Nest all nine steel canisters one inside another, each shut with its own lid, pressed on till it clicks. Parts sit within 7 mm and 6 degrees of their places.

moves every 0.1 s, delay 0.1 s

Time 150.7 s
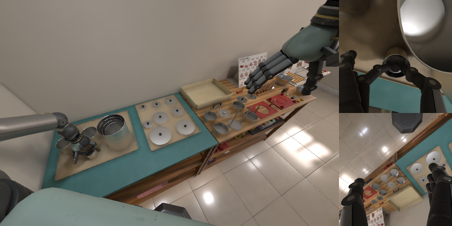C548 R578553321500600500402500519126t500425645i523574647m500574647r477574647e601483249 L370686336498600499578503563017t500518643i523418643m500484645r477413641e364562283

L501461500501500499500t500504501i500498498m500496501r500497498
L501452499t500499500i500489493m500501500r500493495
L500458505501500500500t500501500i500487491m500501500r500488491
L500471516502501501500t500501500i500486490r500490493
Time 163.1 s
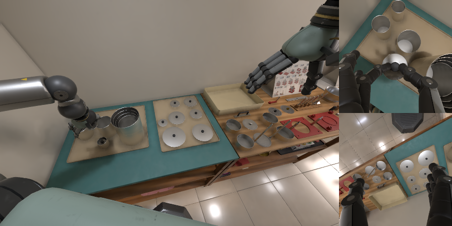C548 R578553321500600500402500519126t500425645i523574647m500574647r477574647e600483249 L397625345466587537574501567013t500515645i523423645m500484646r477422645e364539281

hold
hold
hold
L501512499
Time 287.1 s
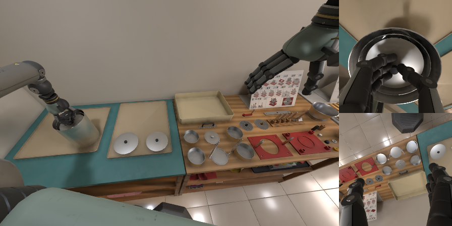C548 R578553321500600500402500519126t500425645i523574647m500574647r477574647e601483249 L351640364498600498563503577010t500512643i523494644m500484647r477487646e373547298

Lt500509501i500491502r500493500
Lt500506502i500492503r500496501
L501496498i500494502
L501483498501500500500i500496501
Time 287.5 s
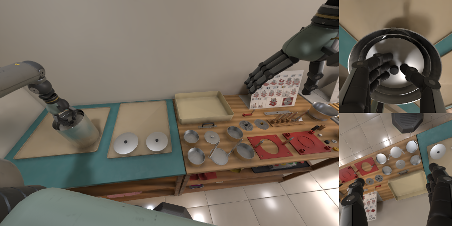C548 R578553321500600500402500519126t500425645i523574647m500574647r477574647e601483249 L351640364498600497563503577021t500519644i523485645m500481647r477481646e373547298

L502471498t500502500i500496501m500499500r500499500e500486498
L510471498501500499500t500504500i500495501m500497500r500497500
L520477497i500496500
L534487496501501499500
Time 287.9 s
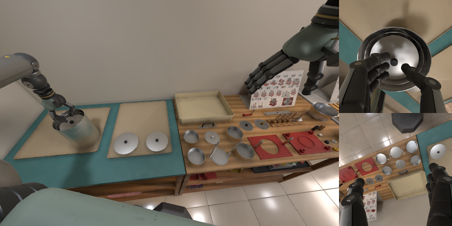C548 R578553321500600500402500519126t500425645i523574647m500574647r477574647e601483249 L353631364498600499564502577024t500522645i523480647m500480647r477480647e372543295

L545495496501502499500
L550498495500502499500
L551499495500502499500
L542500495500502499500
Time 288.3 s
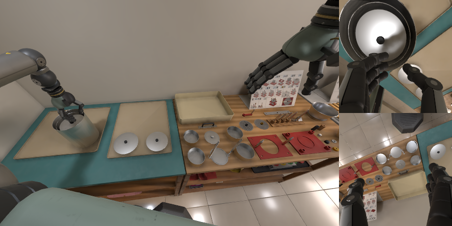C548 R578553321500600500402500519126t500425645i523574647m500574647r477574647e601483249 L370628363499600500565500576029t500524645i523478646m500478647r477478647e369543291

L534500496500502500500
L527503497
L525507497500501499500
L533513496500502499500e507498510
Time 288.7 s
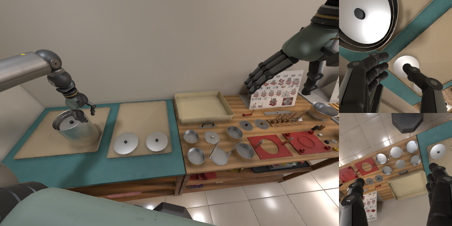C548 R577553321500600500402500519126t500425645i523574647m500574647r477574647e601483249 L386629362499600500567501574029t500524645i523478646m500478647r477478647e370543292

L542517496
L548519496500502500500
L548520495500502500500
L548520495500502499500
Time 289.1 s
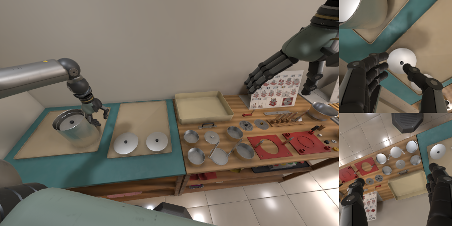C548 R578553321500600500402500519126t500425645i523574647m500574647r477574647e601483249 L403637361499600500569501572029t500524645i523477646m500478647r477478647e374543297

L547520495500502499500
L548520495501502500500e522504524
L549520495500502500500e526504526
L548520495500502499500e527506525
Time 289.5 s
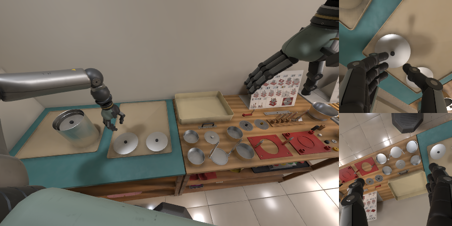C548 R577553321500600500402500519126t500425645i523574647m500574647r477574647e601483249 L424646359499600500571500570029t500524645i523477646m500478647r477478647e381545307

L548520496500503499500
L548521495
L548521495501502500500
L548520495501502500500
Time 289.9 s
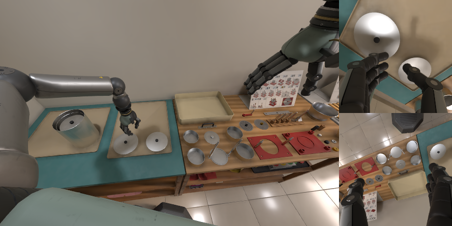C548 R577553321500600500402500519126t500425645i523574647m500574647r477574647e601483249 L444656358500600500574500568029t500524645i523477646m500478647r477478647e394549317

L547520496500502500500
L546520496e541513518
L545519496500501499500
L538516496
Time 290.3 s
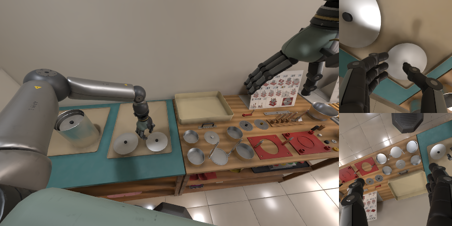C548 R577553321500600500402500519126t500425645i523574647m500574647r477574647e601483249 L465665356499600500575501566029t500524645i523477646m500478647r477478647e410555326

L527511496
L514505497
hold
hold
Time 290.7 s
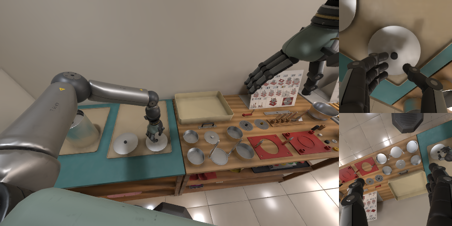C548 R577553321500600500402500519126t500425645i523574647m500574647r477574647e600483249 L478671355500600500576500565029t500524645i523477646m500478647r477478647e421559329

hold
hold
hold
L499500500
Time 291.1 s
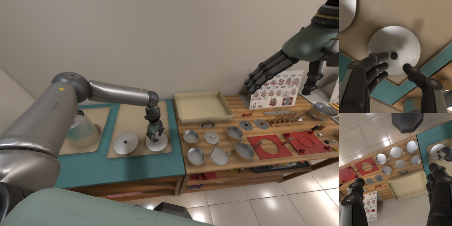C548 R577553321500600500402500519126t500425645i523574647m500574647r477574647e601483249 L478671355500600500576500565029t500524645i523477646m500478647r477478647e421559329

L498500500
hold
hold
hold
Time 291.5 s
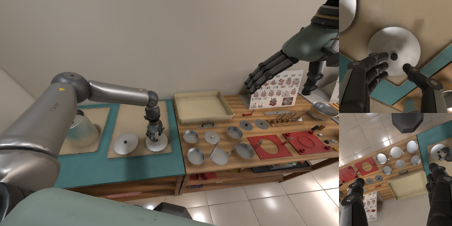C548 R577553321500600500402500519126t500425645i523574647m500574647r477574647e601483249 L477671355500600500576500565029t500524645i523477646m500478647r477478647e420559329

hold
L496510502
L492519503
L493520502
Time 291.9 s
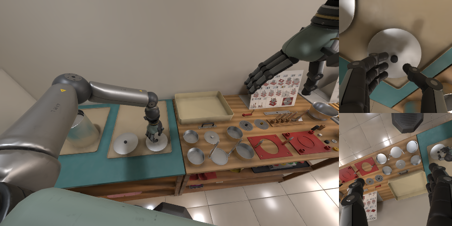C548 R577553321500600500402500519126t500425645i523574647m500574647r477574647e601483249 L476674356500600500576500565029t500524645i523477646m500478647r477478647e420560329

L497517500
L499513499
L500509498
L500504499
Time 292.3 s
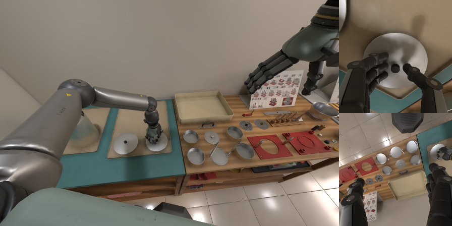C548 R577553321500600500402500519126t500425645i523574647m500574647r477574647e601483249 L475681357500600500576500565029t500524645i523477646m500478647r477478647e422565329

L500501499t500498500i500501500m500503500r500502500
L500500499t500495500i500505500m500506500r500506500
L500501499t500491500i500508500m500509500r500509500
Lt500490500i500511500m500506500r500506500
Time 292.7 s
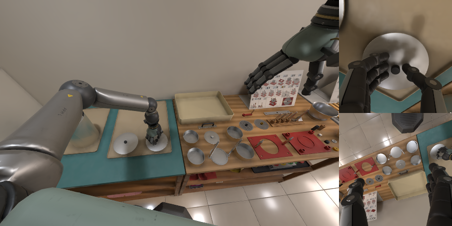C548 R577553321500600500402500519126t500425645i523574647m500574647r477574647e601483249 L475682357500600500576500565024t500521645i523480647m500479647r477481647e422566329

Lt500495500i500505500m500506500r500506500
Lt500500499i500505500m500507499r500505500
hold
Lt500498500i500501500m500503499r500501500
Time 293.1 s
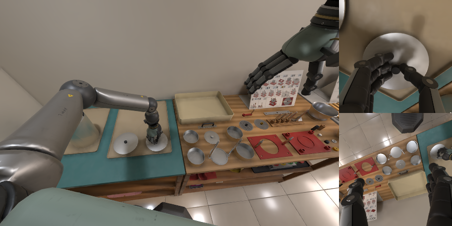C548 R577553321500600500402500519126t500425645i523574647m500574647r477574647e601483249 L475682357500600500576500565017t500517645i523488647m500482648r477488647e422566329

L500502499t500488496i500504498m500506498r500504498
Lt500479491i500508496m500511496r500509496
Lt500477489i500510495m500512495r500510495
Lt500482491i500506497m500511496r500507496
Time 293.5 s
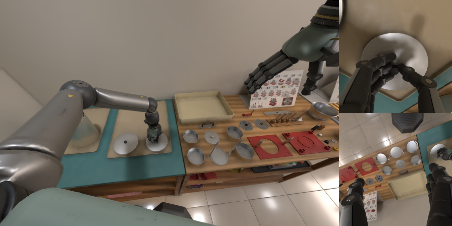C548 R577553321500600500402500519126t500425645i523574647m500574647r477574647e601483249 L475682357500600500576500565009t500512644i523494644m500485646r477492645e422566329

Lt500485492i500502499r500507497
Lt500487494i500499501r500506498
Lt500488494m500510497
L499500498t500489495i500498501r500505498
L499495499m500509497
L499489500t500490495
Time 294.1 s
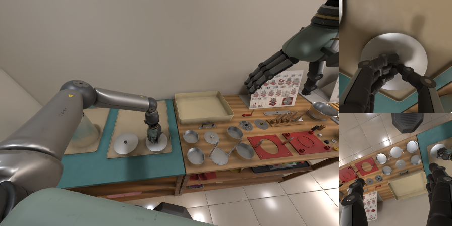C548 R577553321500600500402500519126t500425645i523574647m500574647r477574647e601483249 L475682357500600500576500565009t500511643i523497643m500485646r477492645e422566329

L497481501t500494498i500497502m500507498r500502499
L491475500t500495498
L477473501500499500500m500508498r500503499
L464473503500498500500t500493497r500504499e471479492
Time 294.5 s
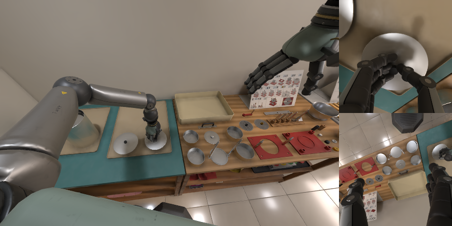C548 R577553321500600500402500519126t500425645i523574647m500574647r477574647e601483249 L473675357500600500576500565009t500511644i523494645m500484646r477491646e419562328

L457473504500498500500t500492497m500509497
L456473504500498500500i500501500r500505499
L455473504500498500500
L455473505500498500500
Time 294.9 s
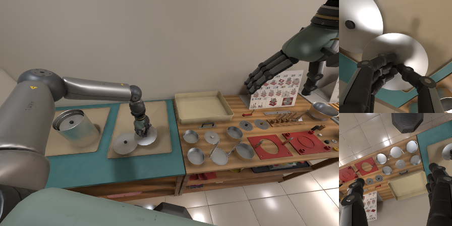C548 R577553321500600500402500519126t500425645i523574647m500574647r477574647e601483249 L456664359500600500574500567009t500511644i523494645m500485647r477491646e404553323

L455472505500498501500t500494498m500508497r500503499
L455471504500498501500t500495498i500499500r500502499
L457472503500498500500t500496498m500507498
L456473504500498500500i500498500m500506498
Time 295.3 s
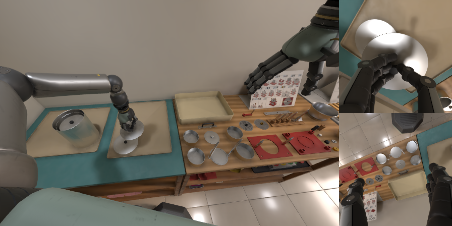C548 R577553321500600500402500519126t500425645i523574647m500574647r477574647e601483249 L436652362500600501572500570009t500512644i523494645m500485647r477492646e389547314

L455473504500498501500t500496499e483489483
L456472504500497501500e486487484
L456471504t500495498m500507498
L455472504500498500500
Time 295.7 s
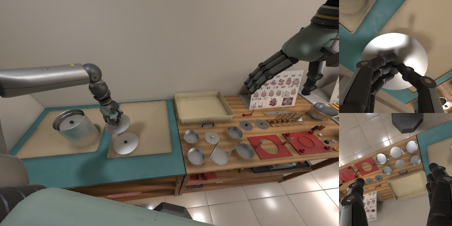C548 R577553321500600500402500519126t500425645i523574647m500574647r477574647e601483249 L417640364500600501569500572010t500512645i523493645m500485647r477492646e380542305

L455473504500498500500
L455476504500498501500t500495498
L453483504500497501500
L451491505
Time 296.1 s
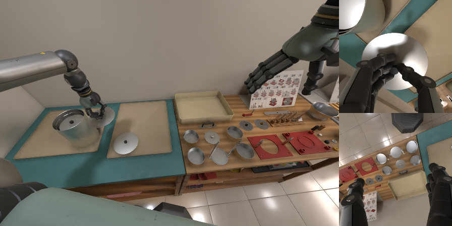C548 R577553321500600500402500519126t500425645i523574647m500574647r477574647e601483249 L396628366500600501567499574009t500512644i523492645m500485647r477492646e374540298

L449497505500498501500
L449499505500497501500
L450499504e507497509
L454499504
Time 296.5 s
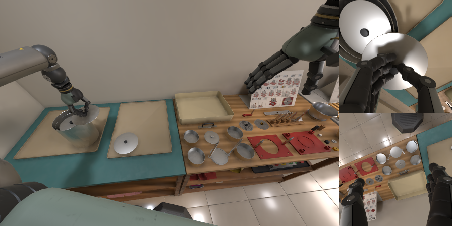C548 R578553321500600500402500519126t500425645i523574647m500574647r477574647e601483249 L373627369501600500564500577009t500512644i523492645m500485647r477492646e373541297

L465498503
L478500500
L491499500
hold
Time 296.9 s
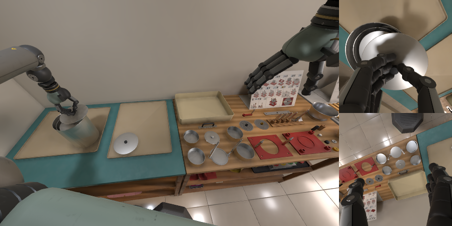C548 R578553321500600500402500519126t500425645i523574647m500574647r477574647e602483249 L358627370500600500563500577009t500512644i523492645m500485647r477492646e376541300

hold
hold
hold
hold
L503499497
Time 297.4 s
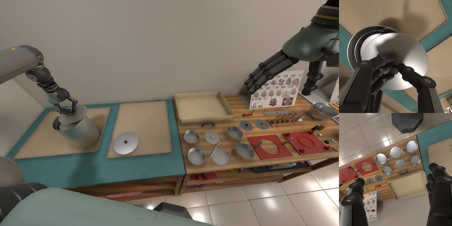C548 R578553321500600500402500519126t500425645i523574647m500574647r477574647e601483249 L357627370500600500563500577009t500512644i523492645m500485647r477492646e376541300

hold
hold
hold
L493499490499500500500
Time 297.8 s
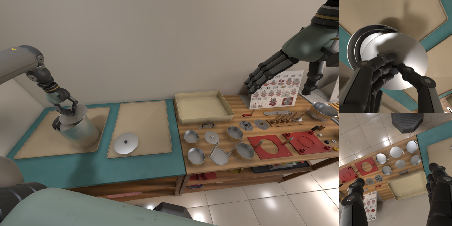C548 R578553321500600500402500519126t500425645i523574647m500574647r477574647e601483249 L357627370500600500563500577009t500512644i523492645m500485647r477492646e376541300

L485501483
L485503483499499500500
L490505488
L495511493499500501500
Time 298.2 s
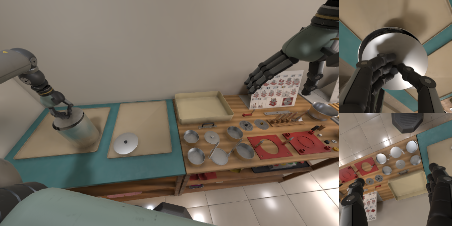C548 R578553321500600500402500519126t500425645i523574647m500574647r477574647e602483249 L352629365500600499563501578009t500512644i523492645m500485647r477492646e374542297

L500515497
L502513499
L502509499
L501507498
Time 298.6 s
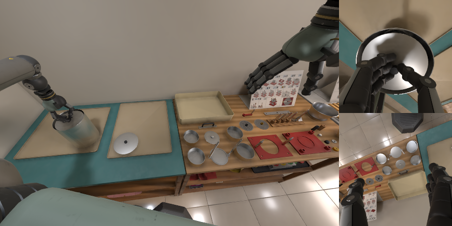C548 R578553321500600500402500519126t500425645i523574647m500574647r477574647e601483249 L351635364499600498563502578009t500512644i523492645m500485647r477492646e373544297

L501506497t500496499r500501500
L501508497
L501512498
L500512498t500495498m500505499r500502499
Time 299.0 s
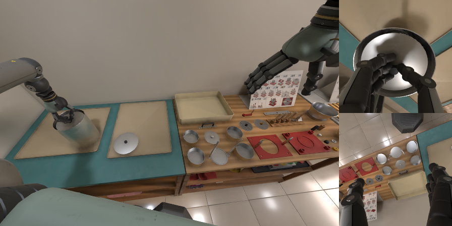C548 R577553321500600500402500519126t500425645i523574647m500574647r477574647e601483250 L351637365499600499563502578009t500512644i523492645m500485647r477491646e373545298

Lt500494498i500501500
Lt500493498m500506499r500503499
Lt500492497i500502500m500507499r500504499
Lm500508499
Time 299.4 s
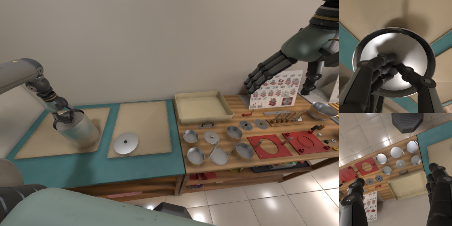C548 R577553322500600500402500519126t500425645i523574647m500574647r477574647e600483251 L350637365499600499563502578009t500511644i523494645m500484646r477491646e373546299

L500507497
L500502498
L501498498
L502495499
Lt500494498i500499500m500506498
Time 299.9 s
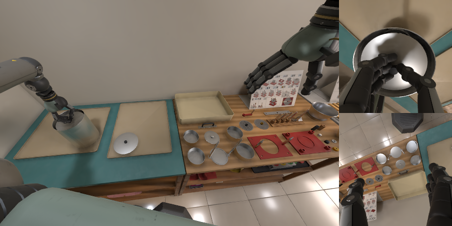C548 R578553322500600500402500519126t500425645i523574647m500574647r477574647e601483249 L351636364499600498563503577009t500511644i523494645m500484647r477491646e374545298

L502496498t500496499r500503499
Lt500497499i500498501m500506498
Lt500498499i500498501m500505498r500502499
Lt500498499m500504498
Lt500499500i500500499m500501500r500501500
Lt500500499i500501499m500499500r500499500
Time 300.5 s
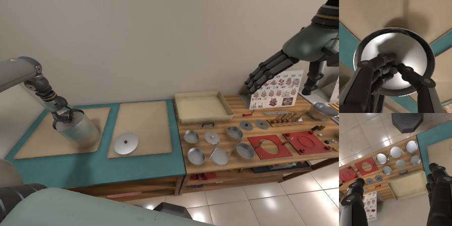C548 R578553321500600500402500519126t500425645i523574647m500574647r477574647e602483249 L351636364499600498563502577010t500511645i523492646m500484647r477490647e373545297

Lt500501500i500500499
Li500499500
Lt500502500i500498500m500500499r500499499
Lt500503500i500496500m500498499r500497499
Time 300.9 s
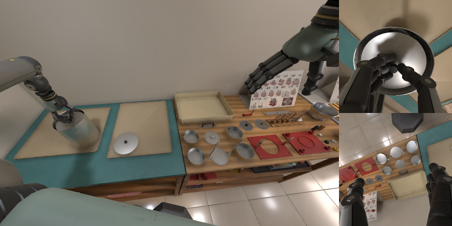C548 R578553321500600500402500519126t500425645i523574647m500574647r477574647e601483249 L351635364499600498563502577013t500512644i523492645m500482648r477489647e373545297

Lt500507500i500491501m500494499r500491500
Lt500507500i500491501r500491500
Li500493501m500498500r500495500
Li500496501m500501500
